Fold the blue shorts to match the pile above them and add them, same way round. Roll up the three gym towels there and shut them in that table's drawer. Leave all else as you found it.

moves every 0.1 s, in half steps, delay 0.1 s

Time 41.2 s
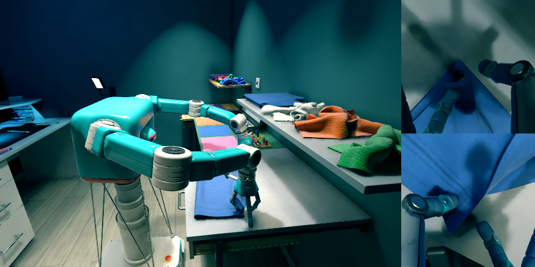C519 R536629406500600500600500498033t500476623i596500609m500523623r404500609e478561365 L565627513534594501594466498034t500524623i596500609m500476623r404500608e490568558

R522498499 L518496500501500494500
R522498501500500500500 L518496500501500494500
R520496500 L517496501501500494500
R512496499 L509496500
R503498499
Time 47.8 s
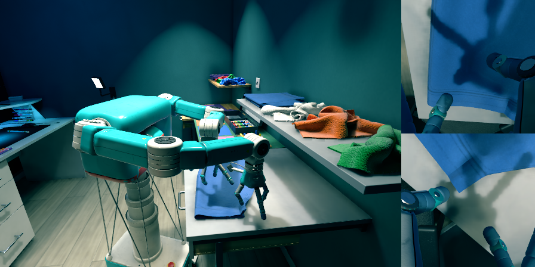C519 R540617401500600500599500515055t500466623i596500609m500534623r404500609e472559377 L504611431500600501559500581055t500534623i596500609m500466623r404500608e513566503

R514496542500490500500 L502496505 B508479490
R513496539498492499500 L500496504498498499500 B507479492
R510498536498492499500 B507478491
R505496527500494500500 L498496499500498500500 B506478490
R504496520500496500500 B506477494
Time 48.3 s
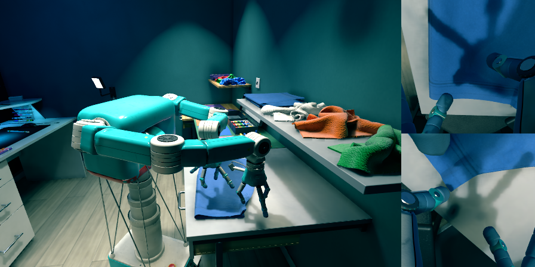C519 R542618403500600500599501517055t500466623i596500609m500534623r404500609e473560382 L505611426500600500562500578055t500534623i596500609m500466623r404500608e518566497

R505496522501496498500 L499496502 B506476493
R504498515501496498500 L499498502 B505476496
R504498515500496500500 L500498504500498500500 B504475498
R502496514
B503475498
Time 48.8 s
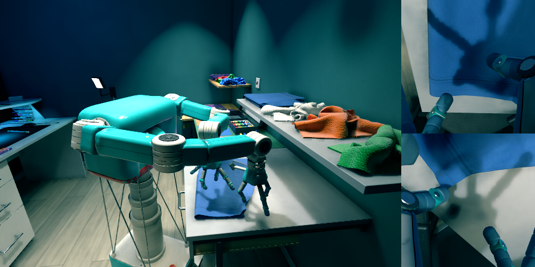C519 R543617406500600500598500518055t500466623i596500609m500534623r404500609e474560384 L505611424500600501563499578055t500534623i596500609m500466623r404500608e520566495

R500498500 L500498500
hold
R499496502500498500500
hold
hold
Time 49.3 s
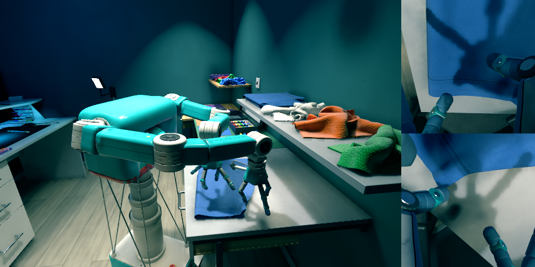C519 R543617406500600500598500519055t500466623i596500609m500534623r404500609e474560385 L505611424500600501563499578055t500534623i596500609m500466623r404500608e520566495

B500500500
R500496504 B500500498
R501496507500498500500 L492496498 B502500494
R507498514 L494498493500502500500 B502500489
R506498511500498500500 L493498490500504500500 B502500485
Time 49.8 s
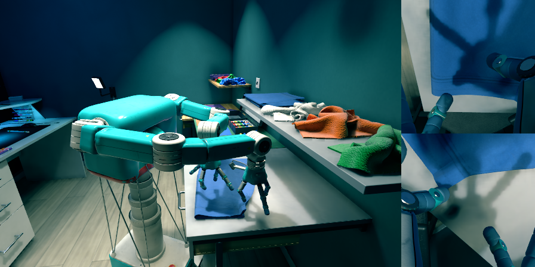C519 R543618406499600500598501519055t500466623i596500609m500534623r404500609e474560386 L504611423500600501564499577055t500534623i596500609m500466623r404500608e519566494

R504494511 L488496488500504500500 B502499483
R506496511500496500500 L491496491 B501498485
R507498514500496500500 B500498488
R507496514498496499500 L500496504
R507496514498496499500 L504498506498498499500
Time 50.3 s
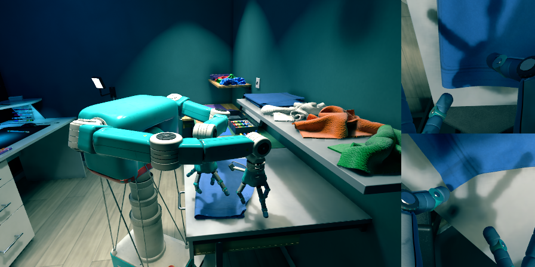C519 R542618404499600500599501517055t500466623i596500609m500534623r404500609e471560388 L500611418500600501569499572055t500534623i596500609m500466623r404500608e518566487

R507498512500496500500 L507498508500496500500
R505498509 L506498507
R502496505
hold
L499496502
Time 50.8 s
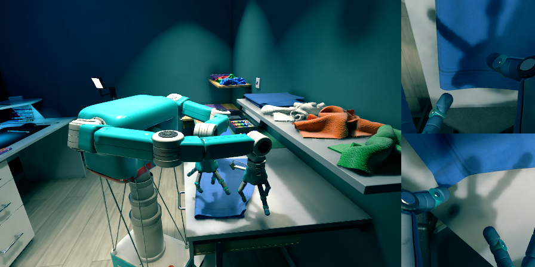C519 R543617406500600500598500519055t500466623i596500609m500534623r404500609e472560392 L501611419500600501568499573055t500534623i596500609m500466623r404500608e520566488

hold
R499498502
hold
B500500500
R496498500500490500500 L496500498500498500500
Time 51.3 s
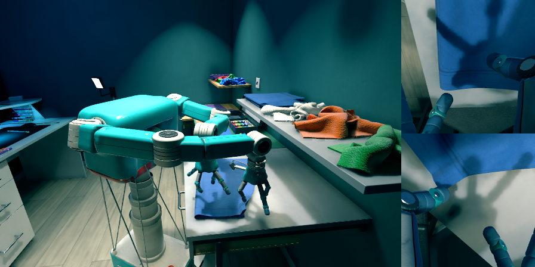C519 R543618406499600500598501519055t500466623i596500609m500534623r404500609e472560393 L501611419500600501568499573055t500534623i596500609m500466623r404500608e520566488

R490498502500476500500 L494504495500496500500
R490502502500470500500 L494510493500494500500
R491504505500468500500 L494510493500494500500
R491502505500468500500 L494508495500496500500
R489500504501470498500 L493506492498496499500
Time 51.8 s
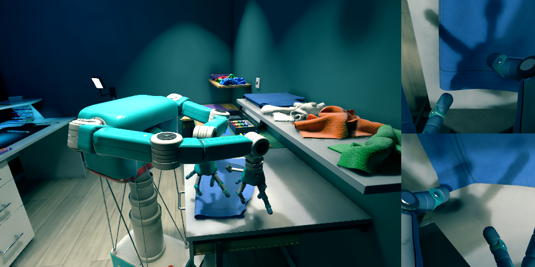C519 R541619407499600500591501542055t500466623i596500609m500534623r404500609e471561390 L500613417500600501565499576055t500534623i596500609m500466623r404500608e518567487

R489502504501470498500 L493508492498494499500
R489502504500470500500 L494508493500494500500
R491502505500468500500 L494508493500494500500
R491502505500470500500 L494506493500494500500
R489502504500470500500 L494508493500494500500
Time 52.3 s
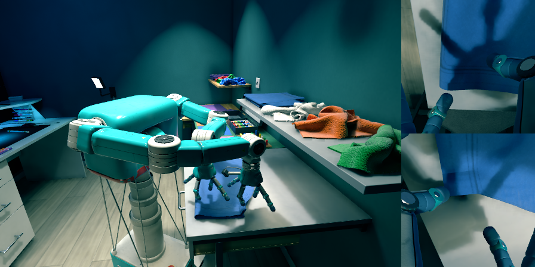C519 R539620408500600500575500566055t500466623i596500609m500534623r404500609e470562387 L498616415500600500561500579055t500534623i596500609m500466623r404500608e516568485

R489500504500468500500 L494508493500494500500
R491500505500468500500 L493508492
R491502505500470500500 L493506492498496499500
R489502504500470500500e495496491 L494506495498494499500
R489502504500470500500 L494508495500494500500
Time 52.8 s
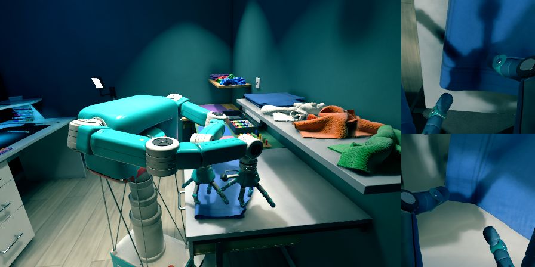C519 R537621409500600500552500585055t500466623i596500609m500534623r404500609e469563385 L497619413500600500557500582055t500534623i596500609m500466623r404500608e514569484

R491500505500470500500 L493508492500494500500
R491502505500468500500 L494508493500494500500
R489502504501468498500 L494508493500494500500
R489502504501470498500 L494506493
R492500503500480500500 L495504496498498499500
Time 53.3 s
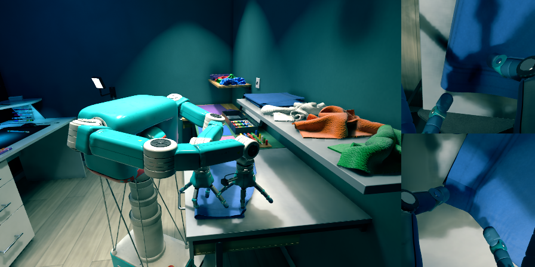C519 R534622410501600500525500597055t500466623i596500609m500534623r404500609e468563382 L496622411500600500552500585055t500534623i596500609m500466623r404500608e512571482

hold
hold
hold
R499508502 L497506501
R500518504 L496518503503502499500
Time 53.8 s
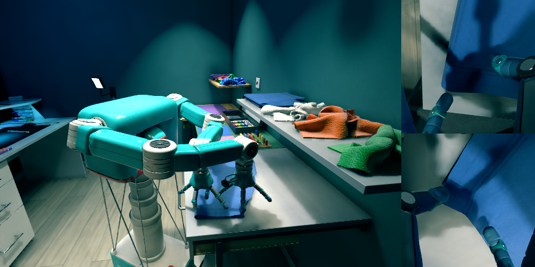C519 R534623410500600500519500598055t500466623i596500609m500534623r404500609e467563382 L495623410500600499552501586055t500534623i596500609m500466623r404500608e512571482

R498524504 L496524503503504499500
R499520502 L496522503500504500500
R499512502 L496512503
L497502501500502500500
hold
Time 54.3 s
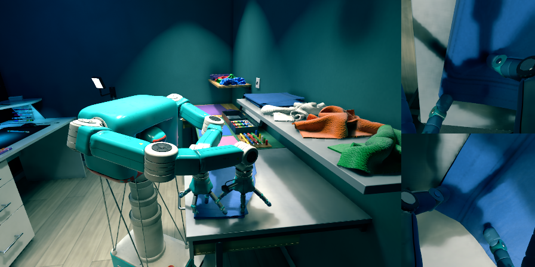C519 R534628410500600500519500598055t500466623i596500609m500534623r404500609e467566383 L495628411500600500554500584055t500534623i596500609m500466623r404500608e511574482

hold
hold
R498500499 L500498500
R498502499 L498502499
R497504501 L497504501
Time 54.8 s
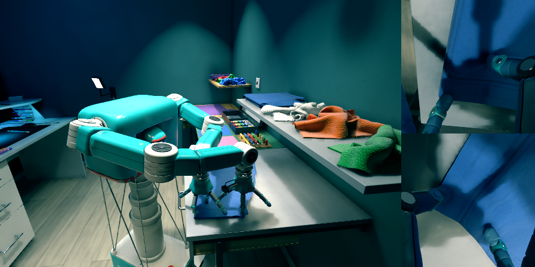C519 R534629410500600500519500598055t500466623i596500609m500534623r404500609e467567383 L495629411500600501554500584055t500534623i596500609m500466623r404500608e510574482

R499504502 L499504502
R499506502 L499504502
R499506502 L499504502
R497504501 L497504501
R497504501 L497504501
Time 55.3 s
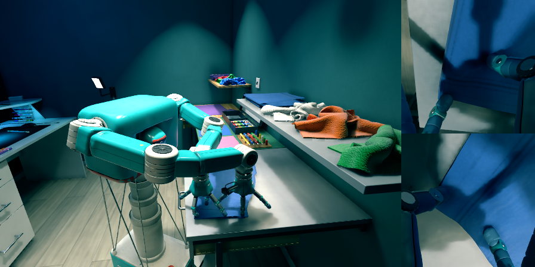C519 R534631410500600500519500598055t500466623i596500609m500534623r404500609e467568383 L495630411500600501554500584055t500534623i596500609m500466623r404500608e510575482

R497506501 L498506499
R497506501 L500506500
L499504502
Rm500501500
Lm500498501
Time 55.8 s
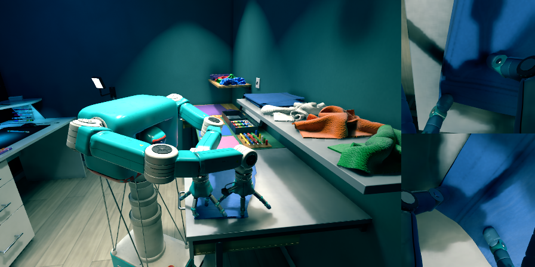C519 R534631410501600499519500598055t500466623i596500609m500534623r404500609e467568383 L495631411500600500554500584054t500534623i596500609m500467623r404500608e510575482

hold
R499506502502500501500t500500501
Lm500497501
Rm500501501
Rt500504501m500497501 Lt500496500m500502501
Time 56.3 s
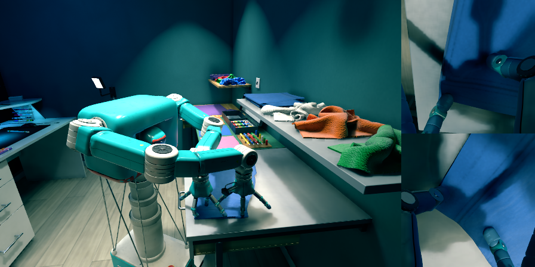C519 R534631410500600499519501598055t500466623i596500609m500534623r404500609e468568384 L495631411500600500554500584053t500534623i596500609m500467623r404500608e510575482

R497506501t500505500m500496500 Lt500495500m500504501
Rt500506500m500495500 Lt500495500m500504500
R497506501t500506500m500495500 L498504499t500495500m500505500
R497504501t500506500m500495500 Lt500494500m500505500
Rt500506500m500495500 Lt500499500m500505500
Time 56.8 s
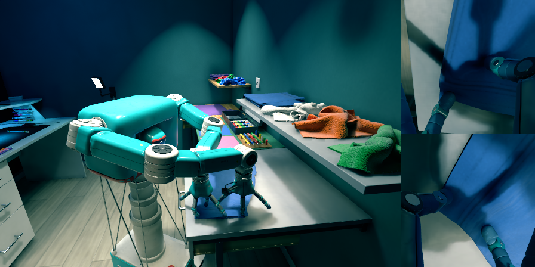C519 R534631410500600499519501598046t500470624i596500609m500530623r404500609e467568384 L495631411500600501554499584046t500531624i596500609m500471623r404500608e510575482

Rt500506500m500494500 Lm500505500
Rt500506500m500494500 Lm500505500
Rt500506500m500494500 Lm500505500
Rt500506499m500493499 Lm500505500
Rt500506499m500493499 Lm500505500
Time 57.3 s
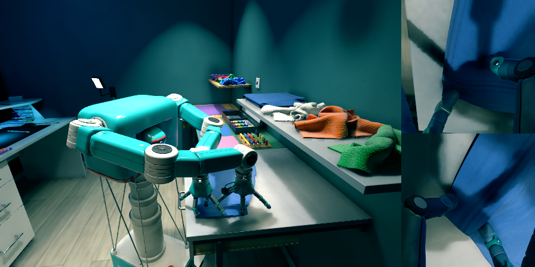C519 R534631410500600500519500598034t500477624i596500609m500525624r404500609e467568383 L495631411500600501554499584041t500531624i596500609m500477623r404500608e510575481

R498506499t500506499m500493499 Lm500506500
Rt500505500m500493499 Lm500506500
Rt500504500 Lm500506500
R498506499t500504500m500493499 Lm500506500
Rt500505500 Lm500506500
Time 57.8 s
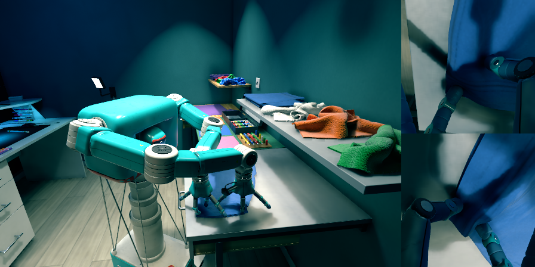C519 R534631410500600500519500598023t500484623i596500609m500520624r404500609e467568383 L495631411500600501554499584035t500532624i596500609m500483624r404500608e510575481

Rm500496499 Lm500506500
Rt500505497m500489495 Lm500506499
R498506499t500516490i496500503m500473484r504500503 Lm500507499
Rt500524483i495500504m500463472r505500504
Rt500522483i495500504m500467472r505500504 Lm500506500
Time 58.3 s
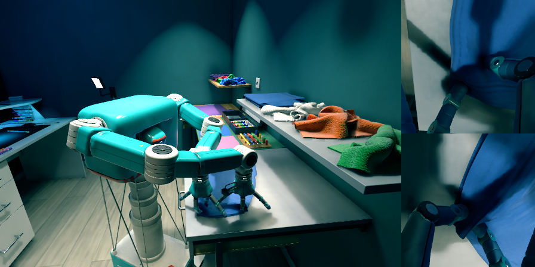C519 R534632411500600500519500598004t500493619i594500610m500510620r406500610e467568383 L495631411500600501554499584027t500531624i596500609m500491623r404500608e510575481

R498502499t500519485i495500504m500469474r505500504 Lm500505500
R498504499i495500504r505500504 Lm500507502
Ri494500504r506500504 Lm500507501
R498504499i494500504r506500504 Lt500493498m500512496
R500506500i494500504r506500504 L501506503t500481493i498500502m500523481r504500503
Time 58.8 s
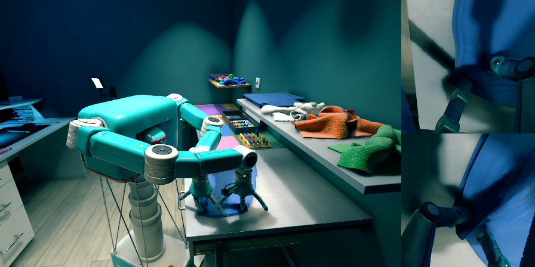C519 R534632411500600500519500598002t500494619i587500616m500510620r414500616e467569383 L495631410500600500554500584019t500532624i596500609m500499625r404500608e510575481

Ri494500503r506500503 Lt500471486i495500504m500533466r505500504
Ri494500503r506500503 Lt500471484i493500506m500531465r505500504
Ri494500503r505500503 Lt500473485m500528470r505500504
Ri495500503r505500502 L497502501i495500504m500527471r505500504
Ri495500503 L497504501i495500504r506500504
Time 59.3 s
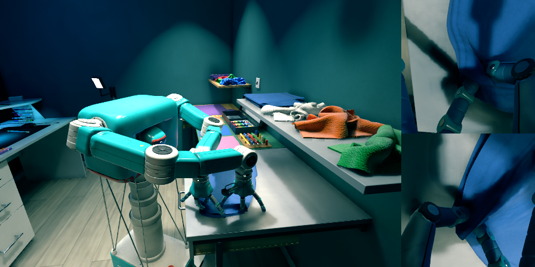C519 R534632411500600500519500598002t500494619i580500619m500509620r422500621e467569384 L495632411500600501554499584003t500525622i590500614m500510618r410500613e510575482

Lr506500504
Li497500502m500527470r506500504
Lr506500503
Lr506500503
Li499500501r506500503
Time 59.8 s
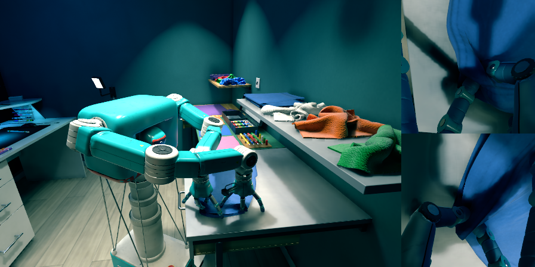C519 R534632411500600500519500598002t500494619i579500620m500509620r425500622e467569384 L495632411501600501554499584003t500525622i585500618m500510618r419500619e510575482

Lr505500502
hold
Lr502500501
Li501500499
Li501500499
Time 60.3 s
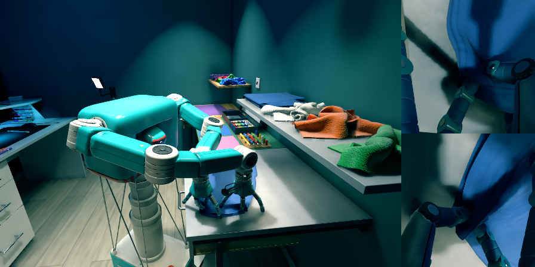C519 R534632411500600500519500598002t500494619i579500620m500509620r425500622e468569384 L495632411501600501554499584003t500525622i583500619m500510618r425500622e510575482

hold
hold
hold
hold
L498506499
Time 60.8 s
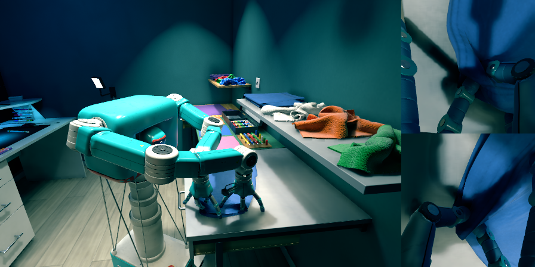C519 R534632411500600500519500598002t500494619i579500620m500509620r425500622e468569384 L495632411501600501554499584003t500525622i581500620m500510618r425500622e510575482

L498504499
R499506497
Ri497500501
hold
hold
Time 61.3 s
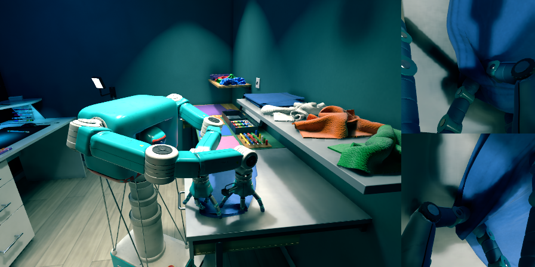C519 R534632411500600500519500598002t500494619i579500620m500509620r425500622e467569384 L495632411501600501554499584003t500526622i581500620m500510618r425500622e510575481

Ri496500502
hold
hold
Le504496502
Le507480499
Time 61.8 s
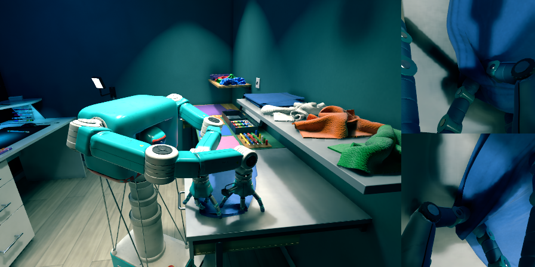C519 R534632411500600500519500598002t500494619i579500620m500509620r425500622e467569384 L495632411501600501554499584003t500526622i581500620m500510618r425500622e510575481

Le506470496
Le504466495
R499498502 L498498504e507466499
R499482506 L498482508e513472506
R501468512 L498468510
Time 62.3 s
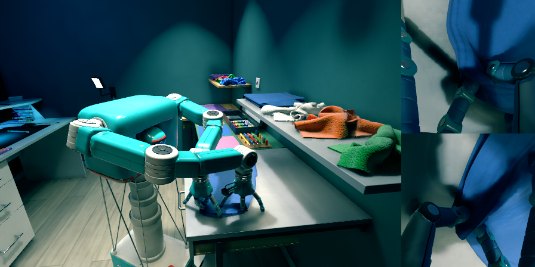C519 R534631411500600500519500598002t500494619i577500621m500509620r425500622e468569384 L495631411501600501554499584002t500525622i581500620m500510618r425500622e511567481

R501456516 L499460513
R500454515 L499456513497500501500
R500456513 L499456513
R501456516 L498460514
R499458522 L498462519
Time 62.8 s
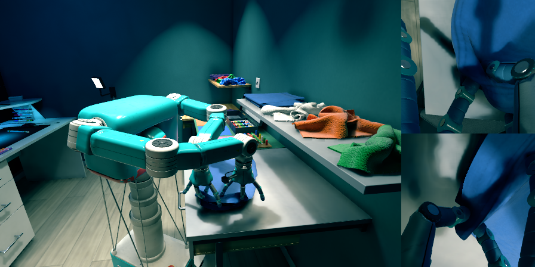C519 R534621415500600500519500598002t500494619i576500622m500509620r425500622e468564384 L495621414500600500554500584002t500525622i581500620m500510618r425500622e516561484

R499462526 L497464521
R500464529 L499464522e515462516
R500464529 L498464523e507420512
R499462526e504490511 L498464523e499404511
R498464528e509478519 L500464524e495420515
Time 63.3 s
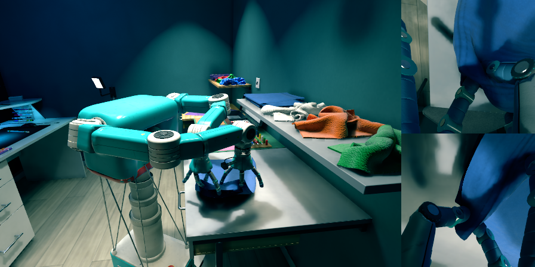C519 R534611422500600500519500598002t500494619i576500622m500509620r425500622e470558387 L495612420500600499554500584002t500525622i581500620m500510618r425500622e519549488

R500466529 L500466524e500442518
R502462529 L500464524e500450518
R498466528 L498468523e500460518
R501464527 L498466523e500458520
R499466530 L498468528e499458522
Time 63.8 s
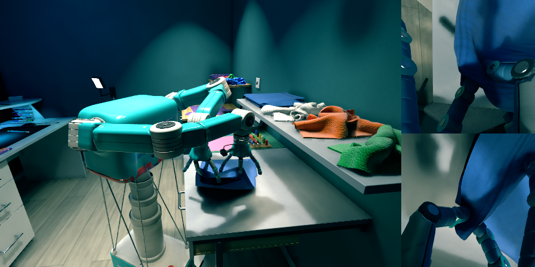C519 R535602429500600500519500598002t500494619i575500622m500509620r425500622e472553392 L496603427500600499554500584002t500525622i581500620m500510618r425500622e519532492

R500468533t500519485 L498468532e501458527
R499470535 L498470532e501462527
R499470535 L498470532e500462529
R499470535 L498470532e500466529
R499472535 L498470532e502470529
